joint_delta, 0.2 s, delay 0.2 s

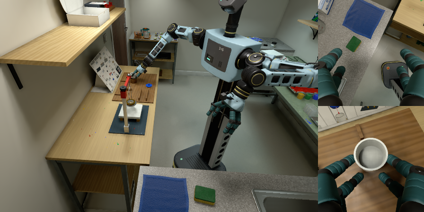R joints 70 87 -118 84 -146 29 7, 394 -652 86, 38 -45 -81, -76 -65 0, 49, tips 19 -33 131, 19 32 131, -19 22 130, -19 -22 130. L joints 59 109 -51 131 -86 67 -68, 402 388 374, 42 -3 -91, -9 -100 0, 99, tips 19 58 131, 19 -57 131, -19 -58 131, -19 58 131. Torso joints 925. Base. Camera 909 777 886, -38 -70 -60, -89 45 4

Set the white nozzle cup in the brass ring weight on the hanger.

R550621571697521634409485t500507499i500490499m500500500r500500500 L500500500499501500499501t500500500i500500500m500500500r500501500 B500500500
